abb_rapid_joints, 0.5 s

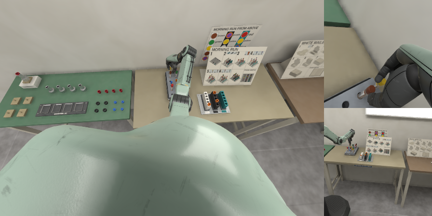R joints -13 41 61 28 -77 -50, 738 262 129, 0 0 -100, 46 89 0, 14, tips 19 33 149, 20 80 150, 8 52 89, -13 49 80. Torso joints 745. Base. Camera 86 27 853, 39 19 -90, 44 -90 0
MoveAbsJ [-13.0,40.7,61.0,28.4,-77.4,-50.1], vmax, fine, tool0;
g_MoveTo 13.9;
Set_thumb [19.1,32.8,148.9];
Set_index [20.5,79.7,149.9];
Set_middle [8.0,52.0,89.2];
Set_ring [-13.5,48.6,79.6];
Set_torso [744.6];
Set_base [0.0,0.0,0.0];

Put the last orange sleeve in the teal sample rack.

MoveAbsJ [-11.8,39.7,66.3,29.9,-82.8,-62.3], vmax, fine, tool0;
g_MoveTo 14.2;
Set_thumb [19.3,33.2,149.0];
Set_index [20.3,79.5,149.8];
Set_middle [7.9,52.1,89.5];
Set_ring [-13.4,48.6,79.7];
